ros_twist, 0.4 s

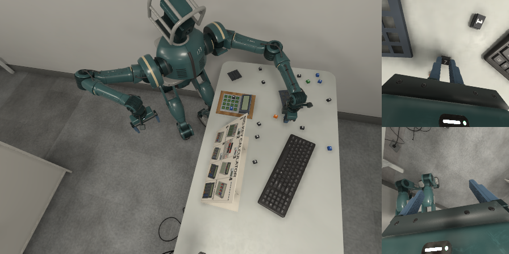R 277 -365 186, 0 0 -100, 0 -100 0, 110. L 587 348 23, 1 0 -100, 78 -63 1, 20. Base. Camera 895 -316 1134, -45 13 -88, 49 87 -12

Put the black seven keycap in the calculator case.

right_twist: {linear: {x: 0.000, y: 0.000, z: 0.000}, angular: {x: 0.00, y: 0.00, z: 0.00}}
right_gripper: {position: 0.110}
left_twist: {linear: {x: -0.013, y: -0.007, z: 0.075}, angular: {x: 0.00, y: 0.00, z: 0.00}}
left_gripper: {position: 0.016}
cmd_vel: {linear: {x: 0.000, y: 0.000}, angular: {z: 0.000}}
